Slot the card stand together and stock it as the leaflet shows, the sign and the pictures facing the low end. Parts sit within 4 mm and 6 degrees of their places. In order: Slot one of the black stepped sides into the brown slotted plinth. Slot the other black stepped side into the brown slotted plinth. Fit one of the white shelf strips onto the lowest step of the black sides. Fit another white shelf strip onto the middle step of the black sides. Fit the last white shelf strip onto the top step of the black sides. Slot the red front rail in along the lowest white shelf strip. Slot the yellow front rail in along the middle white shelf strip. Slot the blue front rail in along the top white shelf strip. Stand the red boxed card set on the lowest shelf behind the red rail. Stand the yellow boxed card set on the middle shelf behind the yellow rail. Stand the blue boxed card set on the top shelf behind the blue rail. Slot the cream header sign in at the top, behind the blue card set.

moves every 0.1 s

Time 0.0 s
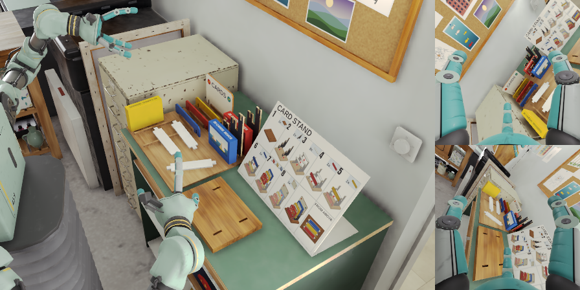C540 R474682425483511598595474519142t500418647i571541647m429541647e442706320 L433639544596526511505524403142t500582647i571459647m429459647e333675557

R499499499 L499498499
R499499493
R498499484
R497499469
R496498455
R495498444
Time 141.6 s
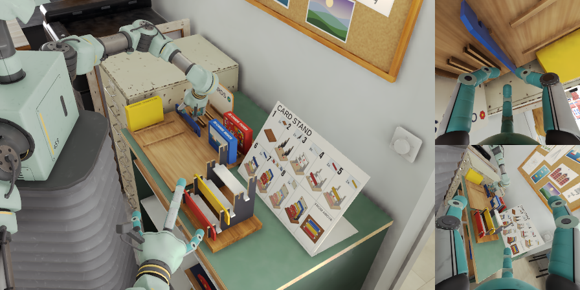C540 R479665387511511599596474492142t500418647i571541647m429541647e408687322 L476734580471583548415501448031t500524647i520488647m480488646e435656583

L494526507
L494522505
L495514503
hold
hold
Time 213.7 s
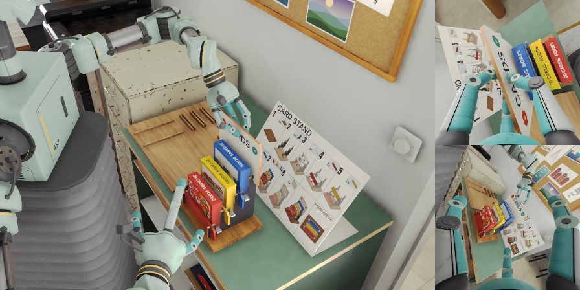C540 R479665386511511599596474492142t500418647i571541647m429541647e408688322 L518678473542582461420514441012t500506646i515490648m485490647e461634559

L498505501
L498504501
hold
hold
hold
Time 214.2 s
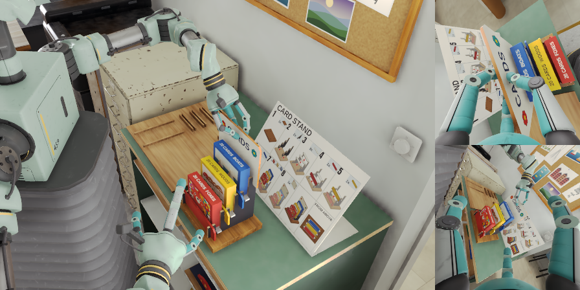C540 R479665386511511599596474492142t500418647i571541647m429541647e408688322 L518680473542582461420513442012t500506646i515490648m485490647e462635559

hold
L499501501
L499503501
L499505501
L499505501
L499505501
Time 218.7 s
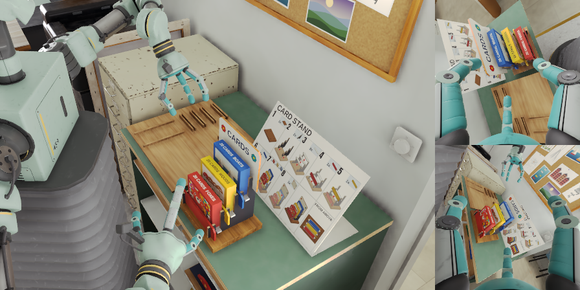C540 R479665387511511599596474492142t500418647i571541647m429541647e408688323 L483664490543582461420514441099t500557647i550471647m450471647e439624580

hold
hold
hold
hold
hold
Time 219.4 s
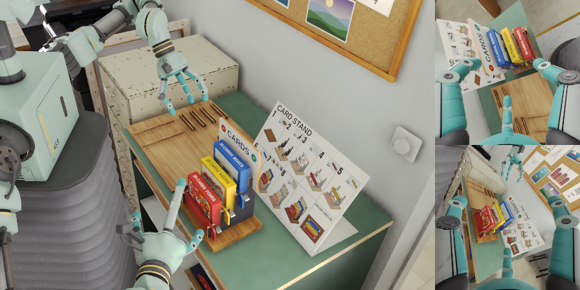C540 R479665387511511599596474492142t500418647i571541647m429541647e408688323 L482664490542582461420514441099t500557647i550471647m450471647e439624580

done
